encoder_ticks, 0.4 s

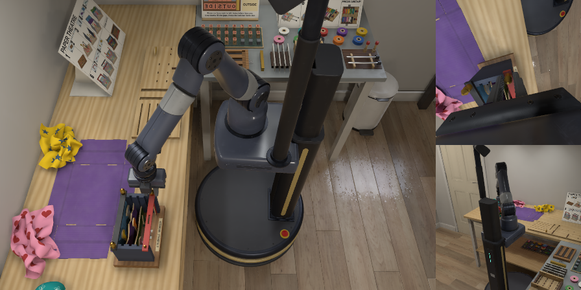R joints -48 39 91 -1 50 -45, 364 331 177, 1 0 -100, -100 -5 -1, 23. Torso joints 579. Base. Camera 104 876 1293, 4 -56 -83, -100 -7 0
1506,2489,3079,2038,2617,1538,23,579,0,0,2048

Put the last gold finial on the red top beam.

1515,2422,3078,2039,2686,1528,23,579,0,0,2048
